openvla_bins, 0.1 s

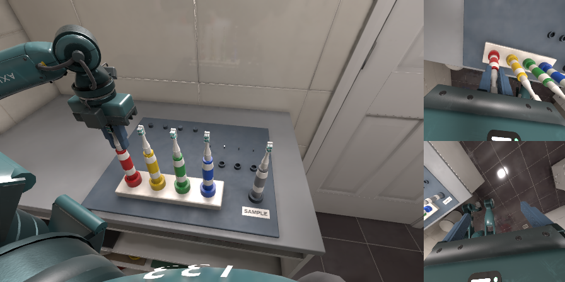R 413 34 175, 0 74 67, 88 32 -36, 110. L -217 4 456, 0 74 67, 99 10 -11, 14. Base. Head 29 42. Camera 484, 0 -74 -67

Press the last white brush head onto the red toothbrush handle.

128 128 128 128 128 128 255 128 127 127 128 128 128 1 128 128 128 128 128
